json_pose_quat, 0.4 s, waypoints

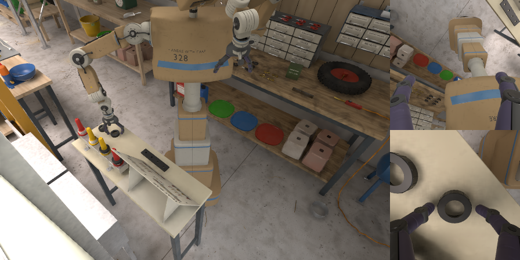R 125 -495 869, 0 0 -100, 0 100 0, 66, tips 0 -41 146, 0 41 147. L 290 154 1422, -27 0 -96, 0 -100 0, 126, tips 0 75 146, 0 -74 147. Base. Camera 1129 -61 1962, -68 5 -73, 5 100 2
{"right": {"position": [0.125, -0.495, 0.869], "rotation": [0.000, 0.000, -1.000, -0.001], "gripper": 0.066, "thumb": [0.000, -0.041, 0.146], "index": [0.000, 0.041, 0.147]}, "left": {"position": [0.290, 0.154, 1.422], "rotation": [0.003, -0.991, 0.000, 0.136], "gripper": 0.126, "thumb": [0.000, 0.075, 0.146], "index": [0.000, -0.074, 0.147]}, "base": [0.000, 0.000, 0.000]}

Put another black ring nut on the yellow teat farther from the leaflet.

{"right": {"rotation": [0.003, -0.001, -1.000, 0.001], "gripper": 0.053, "thumb": [0.000, -0.035, 0.146], "index": [0.000, 0.034, 0.147]}, "left": {"position": [0.291, 0.155, 1.422], "rotation": [0.001, -0.991, 0.000, 0.135]}, "base": [-0.001, -0.001, 0.000]}
